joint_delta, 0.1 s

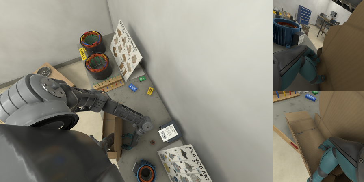R joints -21 2 -75 85 -35 -70 85, 16 143 44, -36 12 -92, 93 2 -36, 96, tips 17 -12 122, 21 104 125, 4 107 126, -13 106 122. L joints 12 16 -66 69 72 -92 -55, 99 70 47, -68 44 -58, 49 87 9, 44, tips 14 -20 124, 21 -81 125, 4 -75 125, -12 -76 122. Torso joints 612. Base. Head 55 69. Camera 192 46 930, 21 30 -93, 82 -57 0

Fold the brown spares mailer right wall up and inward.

R520495492492527510443494t494505501i500502500m500500500r500500500 L483542532522522518501485t502489498i500509499m500503500r500500500 B500500500
